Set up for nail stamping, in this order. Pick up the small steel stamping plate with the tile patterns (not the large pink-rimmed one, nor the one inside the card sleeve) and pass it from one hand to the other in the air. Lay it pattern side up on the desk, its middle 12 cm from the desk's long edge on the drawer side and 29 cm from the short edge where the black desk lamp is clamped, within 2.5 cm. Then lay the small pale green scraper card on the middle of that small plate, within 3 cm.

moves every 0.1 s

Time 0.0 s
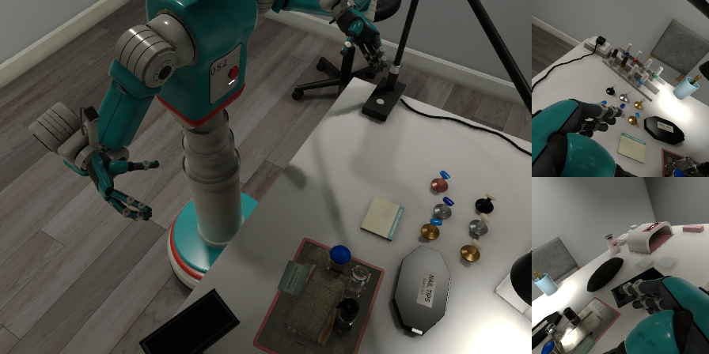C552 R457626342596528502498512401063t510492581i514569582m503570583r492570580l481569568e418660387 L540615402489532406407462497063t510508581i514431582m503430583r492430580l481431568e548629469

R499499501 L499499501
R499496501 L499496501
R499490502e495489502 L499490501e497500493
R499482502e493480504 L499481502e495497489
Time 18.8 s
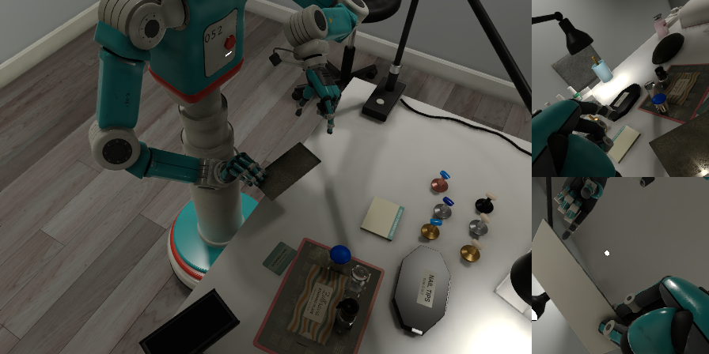C552 R499655372578492438497400509000t511526581i514533583m502532582r491529581l482530573e429646383 L520637386480590461435518574047t510507580i510430580m504471549r493474544l486474540e539628457

R531476521496494497500
R523481516497495499500
R514488511498497499500
R507494506
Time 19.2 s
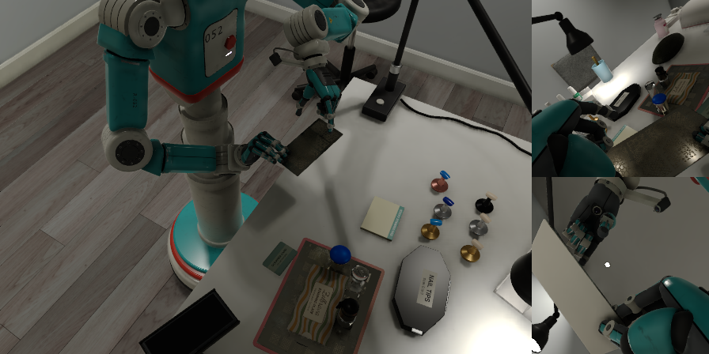C552 R507648377581488443494401513000t511526581i513533583m502532582r491529581l482530573e434647383 L520637386480590461435518574047t510507580i510430580m504471549r493474544l486474540e539628457

R502498502499499500500
Rt500522488m501496498r502495497
hold
hold
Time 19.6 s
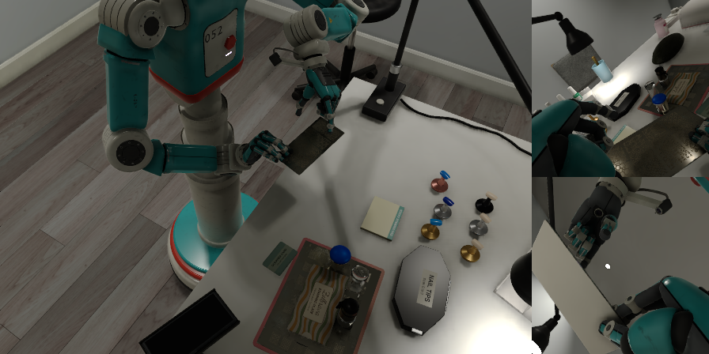C552 R508648378582488444494401513000t511526581i513533583m504532582r491528580l482530573e435647383 L520637386480590461435518574047t510507580i510430580m504471549r493474544l486474540e539628457

R499498501499501501500 L499502499501500501500
R499498501497501502500 L498505496503499503500
R499497501494501504500 L497510492505498504500
R499496501492501506500 L497513489506498505500
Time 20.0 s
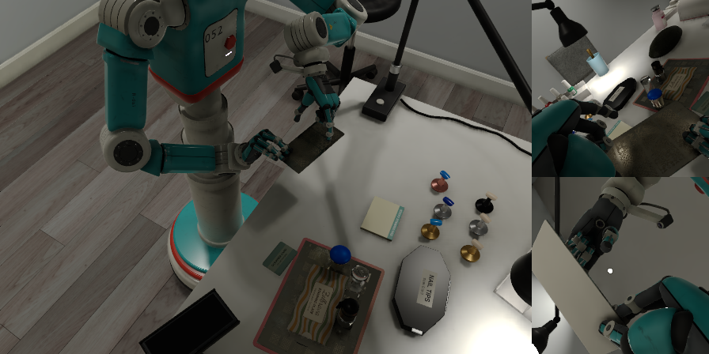C552 R508647378581488443499402519000t511526581i513533583m504532582r491528580l482530573e434647382 L519640383477591465433511574047t510507580i510430580m504471549r493474544l486474540e538629455

R499496501494501505500 L498515490505499505500
R499498501496500504500 L498515493504499504500
L498514497
R500499502 L499512500
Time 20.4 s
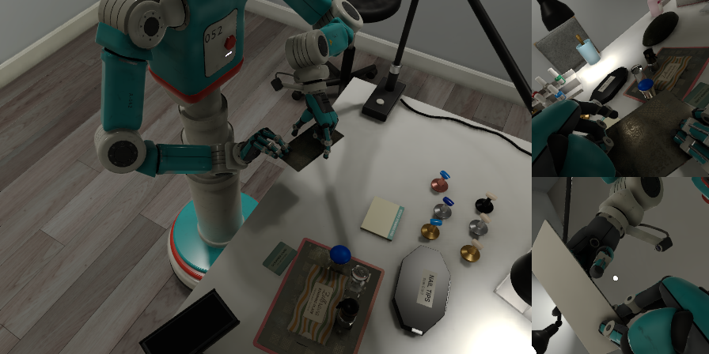C552 R508646378582489444504403524000t511526581i513533583m504532582r491528580l482530573e432645381 L518646381473591470432504573047t510507580i510430580m504471549r493474544l486474540e535631452

R500499502499500500500 L499509501
R500499501 L499506502
hold
L500500501
hold
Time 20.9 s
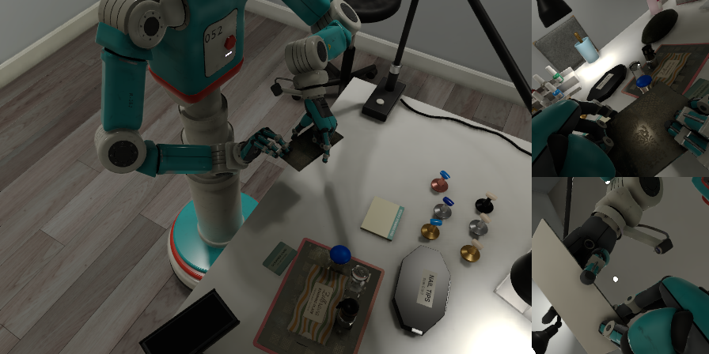C552 R508646378582489444504403525000t511526581i513533583m504532582r491529580l482530573e432645381 L518648381473591469432504573047t510507580i510430580m504471549r493474544l486474540e535632453

Rt499521488i499486493
Lt500498499i500503498
L499500501501500501500t500492495i499511493
L499501501503500503500t500490496i499508498
Lt500494500i500504501m500500498r500500498l500500498
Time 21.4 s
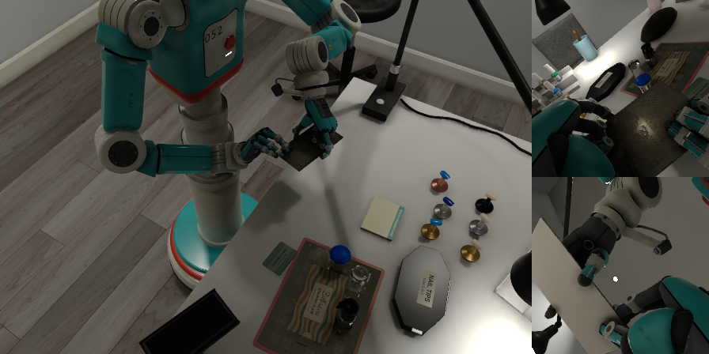C552 R508646378582489444504403525000t510526581i514533583m504532582r491529580l482530573e432645381 L518649381471591471432502573036t510500576i509439576m504471549r493474544l486474540e535632453

Rr503494496 Li501503503l501500498
Lt500497500i501505499m500500498r500500498
Lm500500498r500500498l501500498
hold
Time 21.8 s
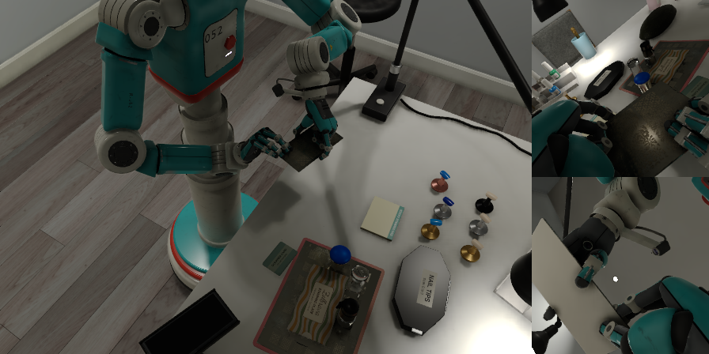C552 R508646378582489444504403525000t510526581i514533583m504532582r491529580l482530573e432645381 L518649381470591472432501573034t510499577i510440577m504471546r493474542l486474537e535632452

Lm500500498r500500498
Rt499516492i499490495m500497498r502495497 Lt501498500
Rt500506498i500496499m500499500r501498499 Lm500500498l500499499
Rt500499500i500501500m500501500r500501500l500501500
Rt500497500i499503500m500503500r500503500l499503501
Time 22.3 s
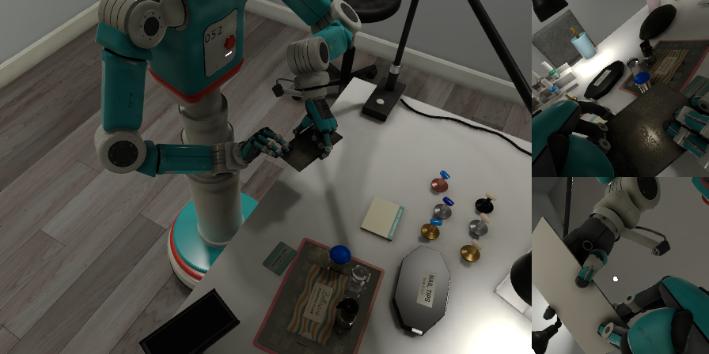C552 R508646378582489444504403525000t510524582i514534583m504533582r491530581l482531572e432645381 L518649381471591472432501573034t510499576i510440577m504471544r493474540l486473536e535632452

Rt499495500i500507501m500505500r501502499l500504500
Rt499485500i500518499m500515501r499520500l500518500
Rt500489500i500519497r500516500l499516500
Rt500494500i500513498m499510500r501514500l500513499 Lt501497500i500502500r500499499
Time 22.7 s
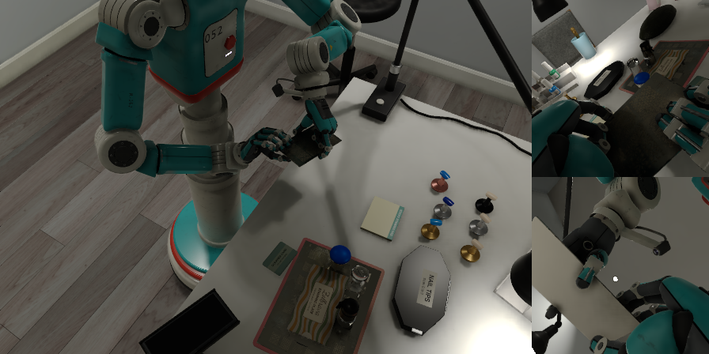C552 R508646378582489444504403525026t510513582i514550582m504547583r491546580l481547573e432645381 L518649381470591472432501573032t510498576i510442576m504471543r493474540l486473536e535632452

Ri500502500l501505499
Rl500503499 Lt500498500
hold
hold
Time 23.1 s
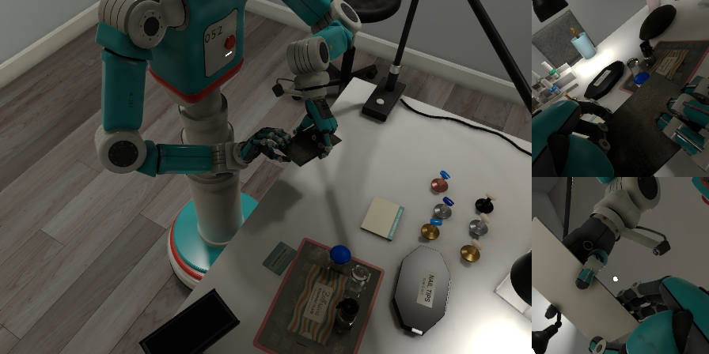C552 R508646378582488444504403525027t510513582i514550583m503549582r492550581l481551572e433645381 L518649381470591472432501573031t511497576i510442576m504471543r494473539l486473535e535632452

Rl500501500
R496499499
R492499496
R487499492
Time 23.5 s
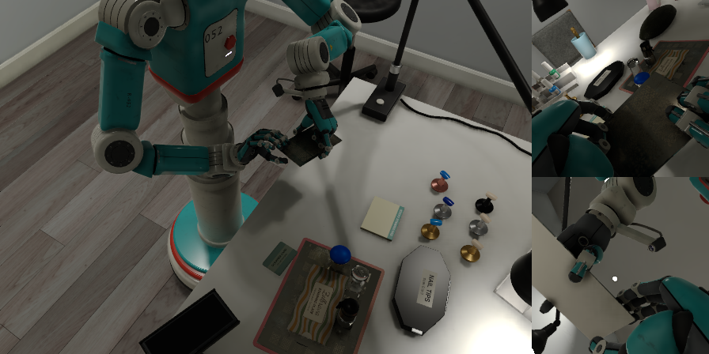C552 R506646376582489444504403525027t510513582i514550583m503549582r492550581l482551572e431645380 L518649381470591472432501573031t511497576i510442576m504471543r494473539l486473535e535632452

R483499490501501501500 L500500502
R482501489506503503500 L503503503500499500500e503497503
R485503490511505506500 L507506505500498499500
R491507492517508510500 L513512509501496499500
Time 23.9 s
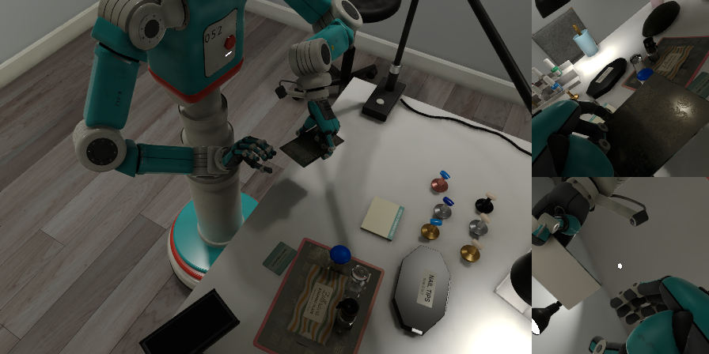C552 R500647372580497440509402517027t510513582i514550583m503549582r492550581l482551572e425641378 L520650382471591472431501572031t511497576i510442576m504471543r494473539l486473535e536631454

R496509493522510513500 L518518512501495499500
R498511494524511515500 L522521513500494499500
R499512494525512516500 L523522514500494499500
R499512494526512516500 L523522514501494499500
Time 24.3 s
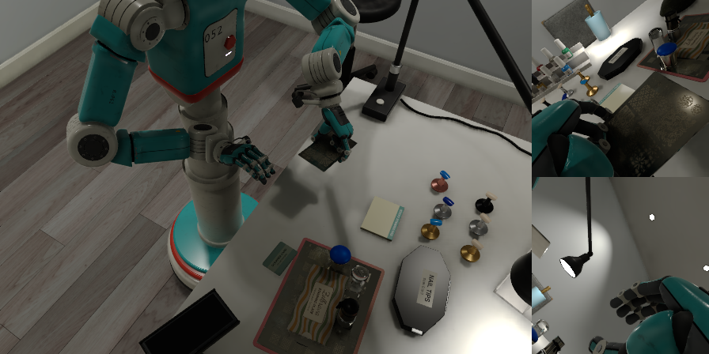C552 R498654368563540434532409475027t510513582i514550583m503549582r492550581l482551572e421641381 L530660387475592470425501566031t511497576i510442576m504471543r494473539l486473535e535633462

R500512494527512516500e503503503 L523522513501494499500
R500512493527512516500 L521521512500495499500
R500512492526512516500 L517520510500496499500
R499513492526512516500 L511517507
